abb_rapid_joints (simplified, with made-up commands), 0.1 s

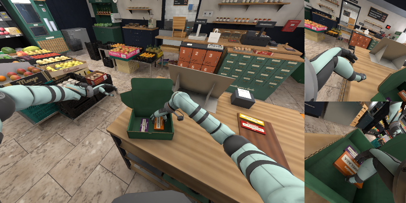R joints 48 31 -33 90 101 -93 -11, 489 -68 915, 0 0 -100, 11 99 0, 49, tips 13 7 104, 18 69 105, 3 69 105. L joints 93 54 -123 58 30 52 122, 649 204 1034, -9 -90 -42, -99 10 0, 48, tips 13 -9 105, 18 -70 105, 4 -69 105. Torso joints 283. Base. Camera 125 -4 1418, 74 -5 -67, -6 -100 1
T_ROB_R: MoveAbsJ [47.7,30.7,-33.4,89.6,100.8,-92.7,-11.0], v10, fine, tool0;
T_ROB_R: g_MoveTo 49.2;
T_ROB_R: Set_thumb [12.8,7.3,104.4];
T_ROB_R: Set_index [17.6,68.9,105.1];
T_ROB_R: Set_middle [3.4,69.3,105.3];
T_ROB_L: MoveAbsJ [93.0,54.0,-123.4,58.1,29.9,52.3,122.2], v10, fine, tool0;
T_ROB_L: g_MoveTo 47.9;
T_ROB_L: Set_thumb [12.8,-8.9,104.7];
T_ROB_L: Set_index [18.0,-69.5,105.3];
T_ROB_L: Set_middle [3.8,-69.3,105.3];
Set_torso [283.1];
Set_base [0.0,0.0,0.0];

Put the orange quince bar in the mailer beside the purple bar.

T_ROB_R: MoveAbsJ [45.3,28.9,-33.8,87.1,97.5,-90.0,-15.4], v200, fine, tool0;
T_ROB_R: g_MoveTo 34.5;
T_ROB_R: Set_thumb [13.9,32.3,100.7];
T_ROB_R: Set_index [17.2,52.8,102.3];
T_ROB_R: Set_middle [3.6,60.6,103.8];
T_ROB_L: MoveAbsJ [93.0,54.0,-123.4,58.2,29.9,52.3,122.2], v10, fine, tool0;
T_ROB_L: g_MoveTo 48.2;
T_ROB_L: Set_thumb [12.9,-9.3,104.7];
T_ROB_L: Set_index [18.0,-69.7,105.3];
T_ROB_L: Set_middle [3.8,-69.4,105.4];
Set_base [0.0,-0.1,0.0];
